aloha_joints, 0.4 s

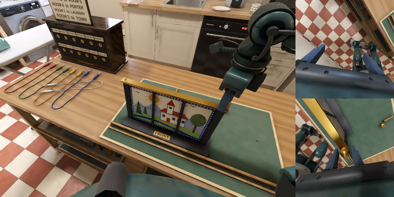R joints 112 73 -100 128 -78 95 18, 341 -286 1041, 0 1 -100, 60 -80 -1, 35. L joints 10 119 5 120 123 -89 28, 316 373 1135, 0 0 -100, 0 -100 0, 110. Torso joints 408. Base. Head -11 45. Camera 109 -16 1338, 69 -13 -71, -19 -98 0
[0.179, 2.080, 0.090, 2.089, 2.143, -1.553, 0.492, 1.00, 1.947, 1.275, -1.742, 2.230, -1.363, 1.650, 0.313, 0.32, 0.408, 0.000, 0.000, 0.000, -0.192, 0.786]

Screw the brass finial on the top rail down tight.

[0.179, 2.079, 0.090, 2.089, 2.143, -1.553, 0.492, 1.00, 1.933, 1.273, -1.726, 2.238, -1.367, 1.655, -0.633, 0.32, 0.408, 0.000, 0.000, 0.000, -0.190, 0.786]
